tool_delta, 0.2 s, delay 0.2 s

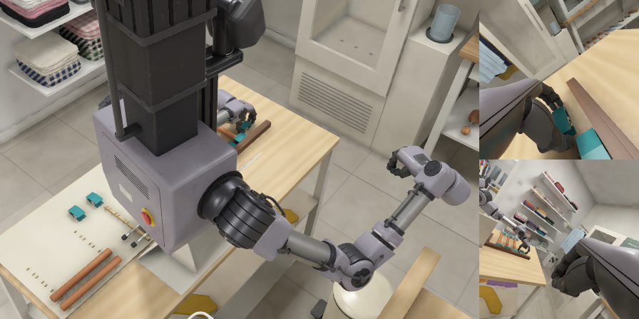R 495 1088 1016, -18 87 46, -32 -50 80, 0, tips 14 40 124, 21 50 125, 5 50 124, -12 41 60, -27 39 55. L 99 1414 1520, 8 100 3, -61 8 -79, 57, tips 15 -10 124, 24 -82 126, 5 -83 125, -12 -41 59, -28 -39 53. Base. Camera 2231, 4 73 69, 100 -5 0

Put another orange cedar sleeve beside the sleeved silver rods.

R500500500500500500501t502504499i500498499m500499500r500500500l500500500 L500503470500500499505t500503500i500499500m500499500r500501507l500502506
